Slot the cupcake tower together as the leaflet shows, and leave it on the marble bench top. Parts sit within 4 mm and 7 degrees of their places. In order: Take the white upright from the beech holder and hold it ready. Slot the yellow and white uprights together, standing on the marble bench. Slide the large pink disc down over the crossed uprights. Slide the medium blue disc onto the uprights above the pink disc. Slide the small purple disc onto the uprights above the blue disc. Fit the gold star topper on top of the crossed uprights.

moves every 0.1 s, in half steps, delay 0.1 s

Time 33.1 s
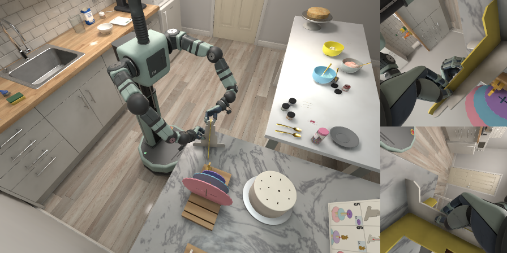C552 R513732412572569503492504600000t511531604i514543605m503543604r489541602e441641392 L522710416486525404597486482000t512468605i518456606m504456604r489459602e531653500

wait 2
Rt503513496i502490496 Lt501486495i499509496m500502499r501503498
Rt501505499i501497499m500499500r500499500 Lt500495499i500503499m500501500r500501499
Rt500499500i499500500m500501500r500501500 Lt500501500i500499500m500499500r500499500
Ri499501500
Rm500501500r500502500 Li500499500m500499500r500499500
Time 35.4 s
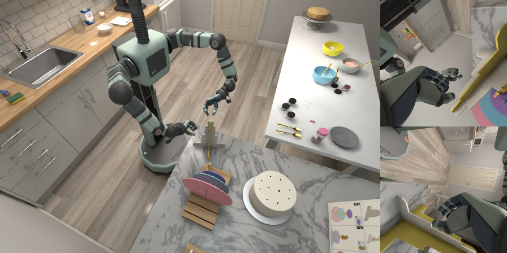C552 R497717411566575499500502600022t512522604i517556606m503556605r490557602e428624391 L524702432486526405597486482019t513477605i518445605m504445605r489444602e535638508

R473480466510538534500 L480416441507502496500
R473482464511540536500 L480412433509502495500
R475482466511540536500 L481410429509502495500
R476482468511540536500 L481410429509500495500
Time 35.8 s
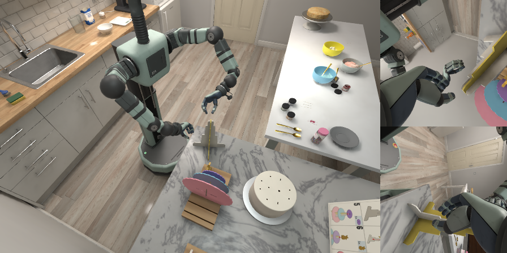C552 R491714403543590490528498596022t512522604i517556606m503556605r490557602e423617392 L520685418486533407596483479019t513477605i518445605m504445605r489444602e529626504

R475482466509540537500 L481410430509500495500
R475482466509540537500 L483414436507502496500
R477482465511542536500 L489446462503500497500
R477482465511542536500 L497482489
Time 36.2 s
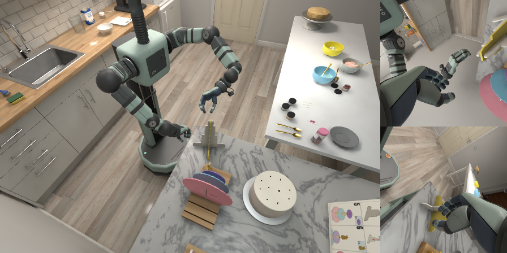C552 R485711395514598488555502584022t512522604i517556606m503556605r490557602e421612394 L517667403486539409596481477019t513477605i518445605m504445605r489444602e523623498

R477482465509540537500
R477484465508542533500 L500500506
R475484466504546528500
R473484464501550523500
